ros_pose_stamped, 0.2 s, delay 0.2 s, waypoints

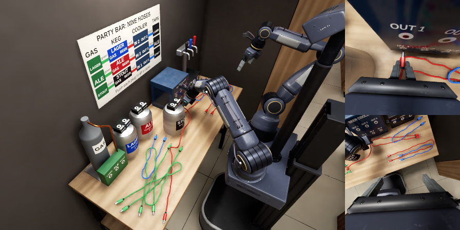R 275 -331 1161, 25 -7 -97, -27 -96 0, 110. L 580 -153 846, 43 -1 -90, -2 -100 0, 14. Base. Camera 106 814 1759, 36 -64 -68, -86 -50 1
right_pose: {position: {x: 0.2753, y: -0.3308, z: 1.1612}, orientation: {x: 0.982, y: -0.134, z: 0.130, w: 0.018}}
right_gripper: {position: 0.1100}
left_pose: {position: {x: 0.5796, y: -0.1528, z: 0.8460}, orientation: {x: 0.976, y: -0.010, z: 0.219, w: 0.003}}
left_gripper: {position: 0.0137}
base: {forward: 0.0000, left: 0.0000, turn_left: 0.000}

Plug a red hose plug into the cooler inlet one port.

right_pose: {position: {x: 0.2759, y: -0.3306, z: 1.1615}, orientation: {x: 0.982, y: -0.134, z: 0.130, w: 0.018}}
left_pose: {position: {x: 0.5853, y: -0.1520, z: 0.8461}, orientation: {x: 0.974, y: -0.004, z: 0.225, w: 0.003}}
left_gripper: {position: 0.0003}
